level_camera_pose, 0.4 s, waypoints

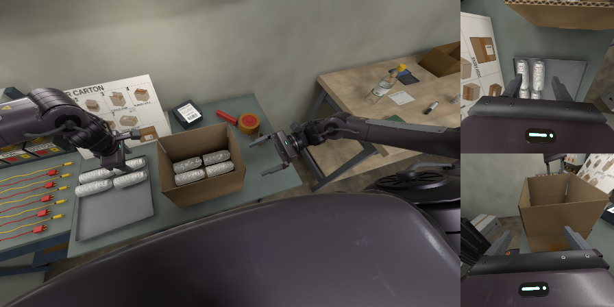R 100 526 280, -90 34 -27, -29 0 96, 110. L -362 526 271, -8 99 13, 27 15 -95, 62. Base. Head -17 60. Camera 715, 0 87 50, 100 0 0
R525631320410534473471500596110 L409632318492599513527515405062 B500500500 E500500

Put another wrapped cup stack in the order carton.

L390656316498600507529507405062
